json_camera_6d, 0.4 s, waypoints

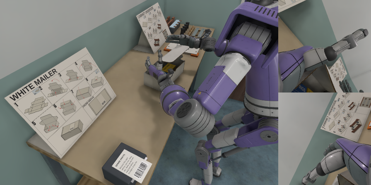R 200 -319 1088, -93 15 -35, -38 -48 79, 83, tips 45 -7 121, 21 89 125, 4 93 125, -13 107 122. L 114 -176 981, 37 -69 62, 92 18 -35, 81, tips 123 -20 41, 21 -115 120, 4 -117 124, -12 -116 118. Base. Camera 1455, -1 -77 -63
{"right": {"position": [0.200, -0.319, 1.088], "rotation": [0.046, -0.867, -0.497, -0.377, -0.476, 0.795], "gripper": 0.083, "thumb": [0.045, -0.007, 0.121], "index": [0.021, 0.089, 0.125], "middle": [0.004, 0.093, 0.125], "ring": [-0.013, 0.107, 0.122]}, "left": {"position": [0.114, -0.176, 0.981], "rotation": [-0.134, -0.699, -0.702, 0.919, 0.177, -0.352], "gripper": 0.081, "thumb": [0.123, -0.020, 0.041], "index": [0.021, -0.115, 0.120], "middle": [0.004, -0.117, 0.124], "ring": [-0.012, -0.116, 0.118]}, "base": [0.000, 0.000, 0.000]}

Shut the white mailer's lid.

{"right": {"position": [0.187, -0.336, 1.073], "rotation": [-0.152, -0.722, -0.675, -0.369, -0.592, 0.717], "gripper": 0.060, "thumb": [0.015, 0.006, 0.124], "index": [0.021, 0.076, 0.125], "middle": [0.004, 0.080, 0.125], "ring": [-0.013, 0.107, 0.122]}, "left": {"position": [0.100, -0.169, 0.976], "rotation": [0.001, -0.788, -0.615, 0.819, 0.354, -0.452], "gripper": 0.081, "thumb": [0.123, -0.021, 0.041], "index": [0.021, -0.115, 0.120], "middle": [0.004, -0.117, 0.124], "ring": [-0.012, -0.116, 0.118]}, "base": [0.000, 0.000, 0.000]}
